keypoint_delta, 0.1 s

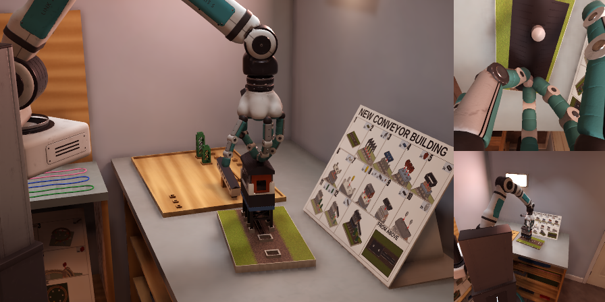R 67 463 1435, 0 100 0, 80 0 -60, 7, tips 0 -12 146, 89 -29 145, 7 8 146, -7 10 146, -89 -29 145. Base. Camera 661, -1 30 95, 100 2 0

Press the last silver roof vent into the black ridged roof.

R500500500506500496494500504t500514492i500500500m493490492r508490493l499500500 B500500500
